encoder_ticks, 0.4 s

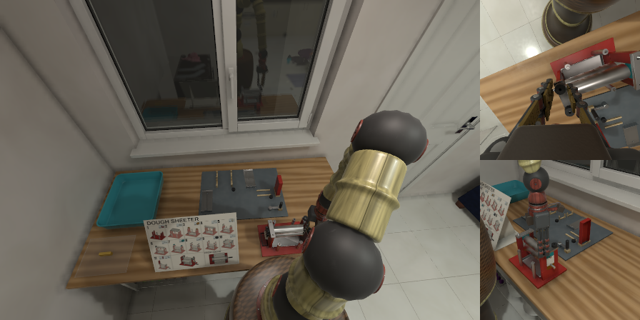R joints 59 10 43 114 1 13 161, 226 -322 180, 0 1 -100, 66 75 0, 31. Torso joints 382. Base. Camera 44 150 1093, 60 -31 -74, -46 -89 0
2719,2167,2537,3345,2057,2194,3883,31,382,0,0,2048

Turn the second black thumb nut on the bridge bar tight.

2720,2165,2541,3340,2059,2199,3464,31,382,0,0,2048
